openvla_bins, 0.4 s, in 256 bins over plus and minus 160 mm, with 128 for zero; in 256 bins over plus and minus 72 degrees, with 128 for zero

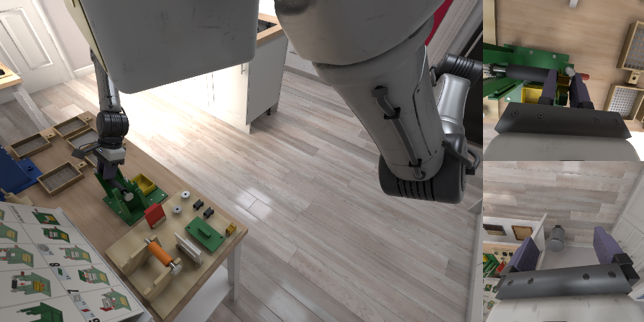R 465 -82 661, -4 64 77, 91 34 -23, 94. L -451 38 794, -32 87 37, -78 -47 42, 25. Base. Camera 721, 3 -69 -72

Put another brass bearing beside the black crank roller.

128 128 128 128 128 128 255 130 108 107 128 128 128 67 128 128 128
